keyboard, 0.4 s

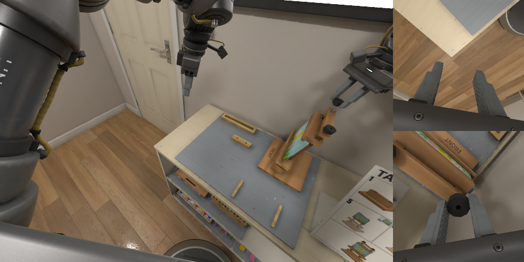R 464 283 401, -13 99 10, -23 -13 96, 29. L -30 276 462, -19 98 -1, -11 -3 -99, 43. Camera 1382, 0 73 68, 100 0 0

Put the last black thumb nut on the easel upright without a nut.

R> d6 f6 i1 q2 x29
